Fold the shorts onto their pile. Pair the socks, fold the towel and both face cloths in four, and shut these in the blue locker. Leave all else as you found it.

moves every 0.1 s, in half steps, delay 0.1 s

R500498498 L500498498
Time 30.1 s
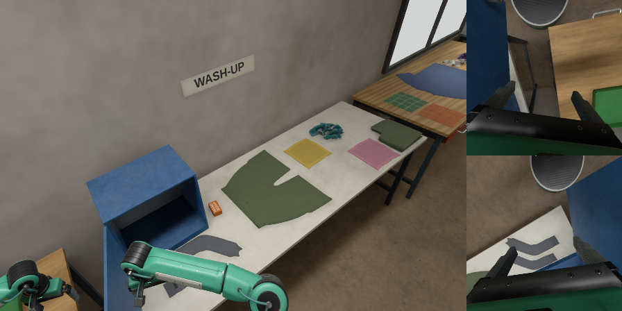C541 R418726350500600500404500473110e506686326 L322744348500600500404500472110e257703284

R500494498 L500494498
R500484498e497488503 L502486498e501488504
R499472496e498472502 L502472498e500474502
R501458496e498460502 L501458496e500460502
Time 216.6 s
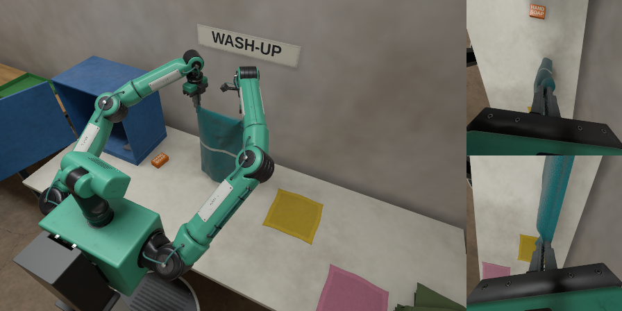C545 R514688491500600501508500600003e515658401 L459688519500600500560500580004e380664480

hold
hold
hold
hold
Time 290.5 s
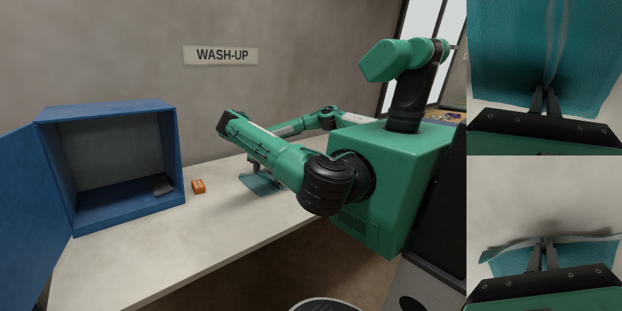C522 R536646547500600500586500550010e617556516 L558646506500600500587500550008e500547448

hold
R503478497 L501478497
R503454497 L501454496e498474494
R503438497 L501440496e494464489
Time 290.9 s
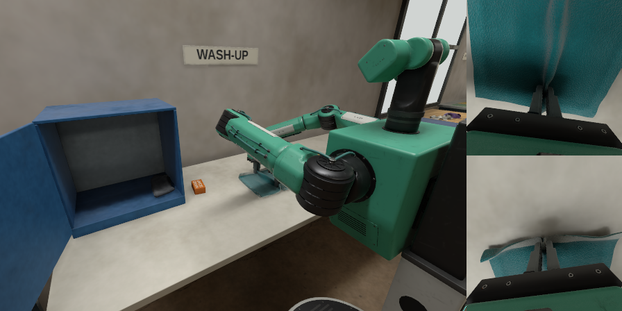C522 R536644547500600500586500550009e617556517 L558643506500600500587500550008e500547448

R503434495 L503436495e494466489
R503436495 L504438494e494470489
R503438495 L504438492e497470490
R504440492 L504440492e496470489
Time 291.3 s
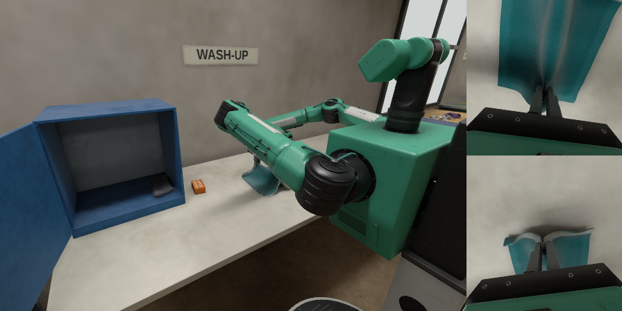C522 R536631546500600500586500550009e620548517 L558631505500600500587500550008e499539445

R506438492 L504438492e496472489
R505438490 L505440490e496472487
R505438488 L506440487e496472487
R508440487 L508440485e498472488
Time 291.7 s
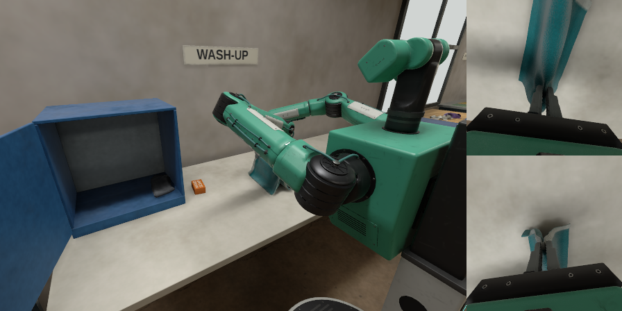C522 R537619545500600500586500550009e622540517 L559618504500600500587500550008e498532443

R510440484 L509442482e498472488
R512442479 L512444479e498472486
R513444475 L514446477e498474486
R518450471 L515450470e497474484
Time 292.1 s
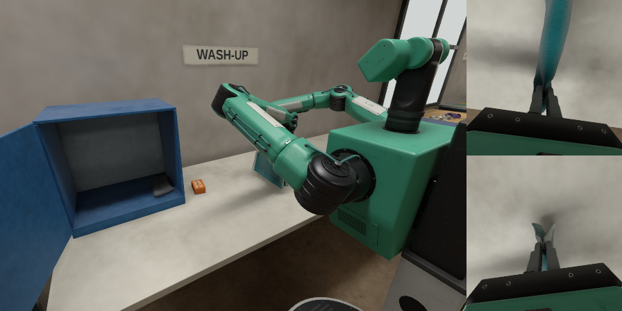C522 R539607541500600500586500550009e626533516 L561607500500600500587500550008e497525439

R519456469 L517456467
R514472477 L514474477
hold
hold
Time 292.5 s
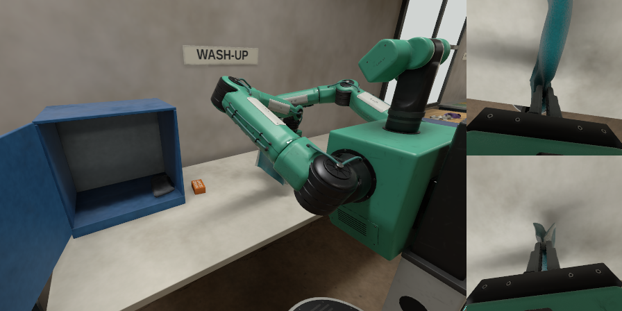C522 R542599536500600500586500550009e631527516 L564599495499600500587500550008e497519436

hold
hold
hold
R501494497 L503496495
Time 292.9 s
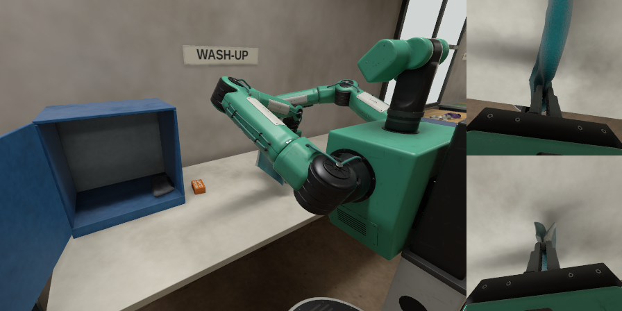C522 R542600537500600500586500550009e631527516 L564600496500600500587500550008e497519437

R501496497
hold
L501498497
hold
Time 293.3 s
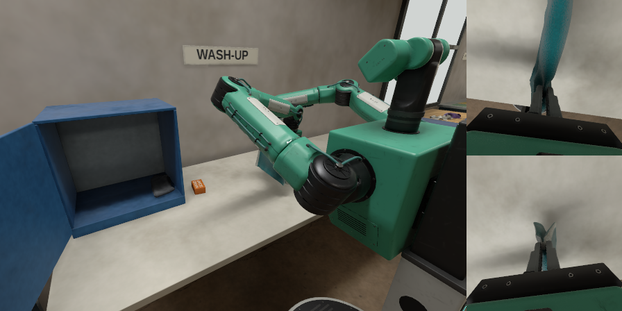C522 R542599537500600500586500550009e631527516 L564600495500600500587500550008e497519436

hold
hold
hold
hold
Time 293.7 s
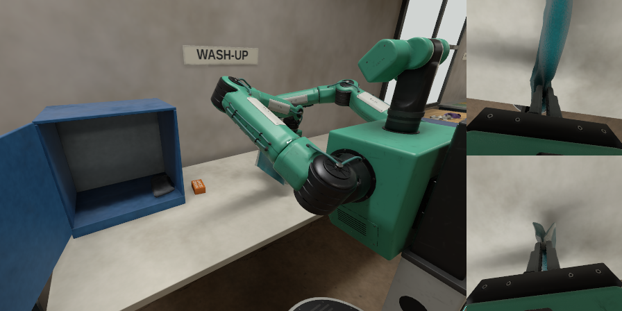C522 R542599537500600500586500550009e631527516 L564599495500600500587500550008e498519436

hold
hold
hold
hold
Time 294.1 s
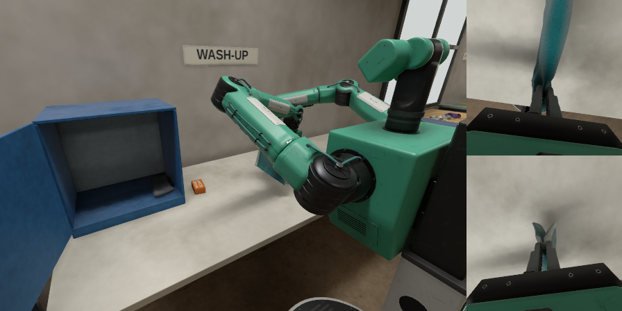C522 R542599537500600500586500550009e631527516 L564599495500600500587500550008e498519436

hold
hold
hold
hold
hold
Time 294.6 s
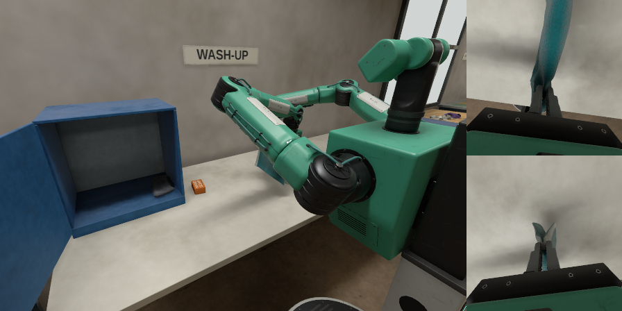C522 R542599537500600500586500550009e631527516 L564599495500600500587500550008e498519436

hold
hold
R501496510499516503500e495498497 L479496499498514501500
R501494523497532505500e497500499 L454496500497530503500
R498492528498538507500 L439494505497538505500
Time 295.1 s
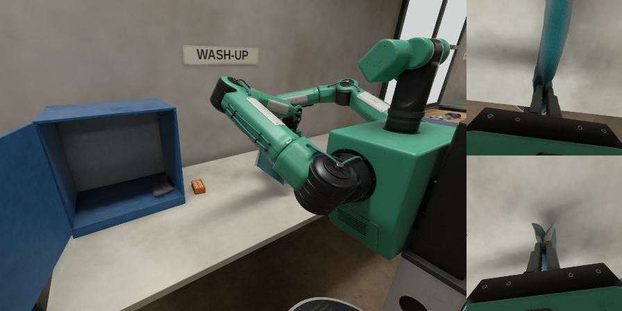C522 R542599538499600499590501544009e631526516 L561599495499600499590501544008e497519436

R500494527498538507500 L437494508499538509500
R500494525499538509500 L439494511499538509500
R502494525499538511500 L437494514499538511500
R499494523499538511500 L437494518499538511500
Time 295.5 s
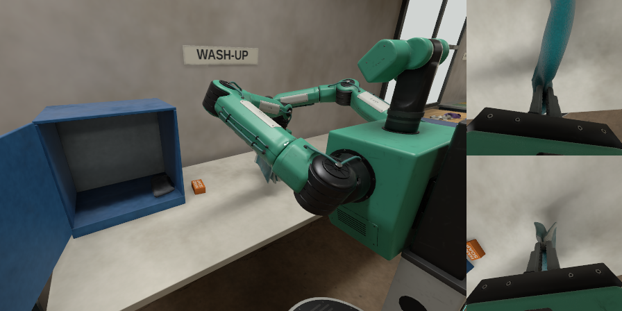C522 R542598544493600499598507518009e632526516 L548599498494600499598507519008e491522433

R497494522500538513500 L435494521500536513500
R496494520500536513500 L435494525500536513500
R496494520500536513500 L433492528500536515500
R494492521502536514500 L435492532502536514500
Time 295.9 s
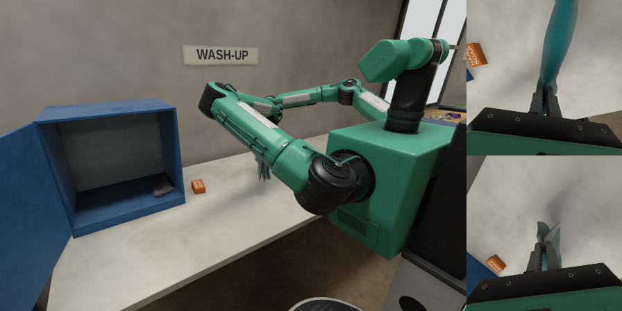C522 R541598549485599502599515492009e635526517 L535598503485599501599515493008e488523430

R493492519505536515500 L435494534505536515500e494502496
R491492518505536515500 L434494538505536515500e495502497
R489492518506534517500 L433492540506536517500e495504497
R487494517507534517500 L433494545507534517500e493508498
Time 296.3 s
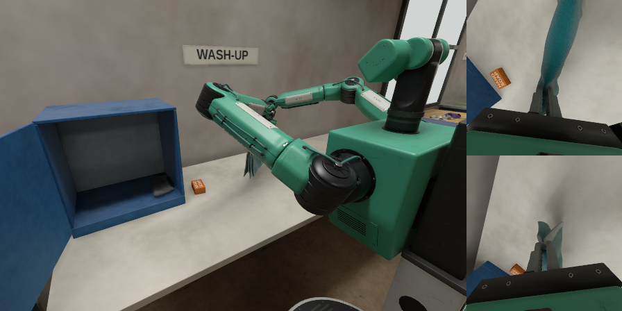C522 R539597554476597509591526468009e638524517 L521597510476597509592526469008e486523429

R485496518507534517500 L433494547509534516500
R480492517510532518500 L436492550510534518500
R481494519512532519500 L434494551512534519500
R478494517514532518500e485492492 L437494554514532518500
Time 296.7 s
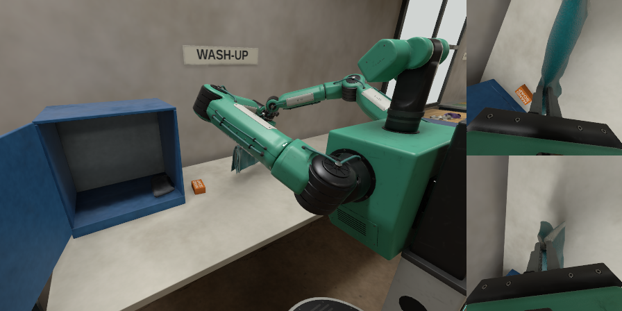C522 R535596558468592522578539450009e638521516 L507596521468592521578538450007e484524428

R476494518514532517500e482502495 L436492556516532518500
R475494519516532516500e476508497 L439492559516532518500
R471494520518532517500e472514498 L437492560518530517500
R469494521520530517500e467516496 L440494561520530517500
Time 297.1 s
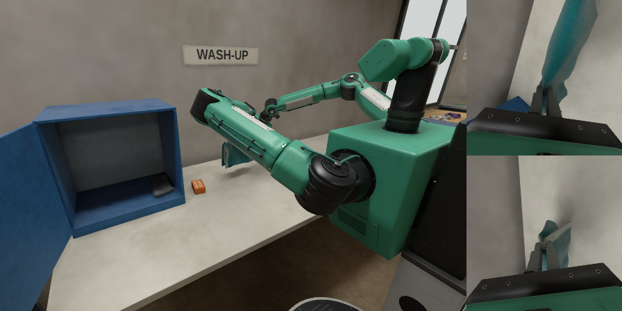C522 R530595562464585539560553440009e636520514 L493595533464585539559553439007e482527427

R467494521520528517500e463518495 L441492563522530516500
R465494522522528516500e457526497 L443492565524528515500
R464494524524528515500e453532496 L444492566526526515500
R461494523526526515500e450550501 L444492568528526514500
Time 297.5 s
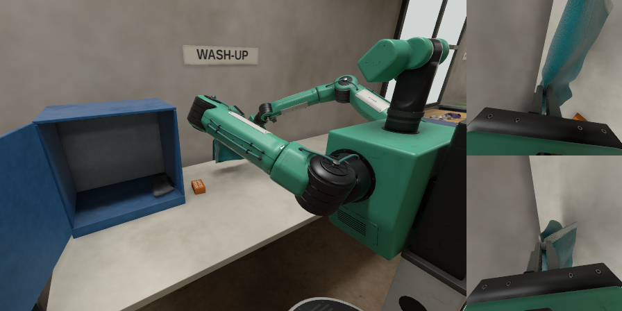C522 R523594567465574558540568438009e629523514 L481594546465574558540568438007e479532426

R457492522528524514500e462604521 L444494568527526512500
R456490527528524514500e467648528 L446492568529526512500
R464494533528524514500e461650515 L452492566528524510500
R480494523520516508500e468592500 L472494543519514507500
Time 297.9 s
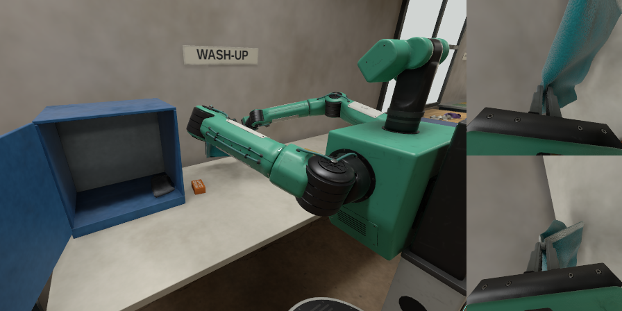C522 R514593573471559576524581446009e621541516 L468594561471559576523581446007e478540428

Re484540497
L506492498504500501500
hold
hold
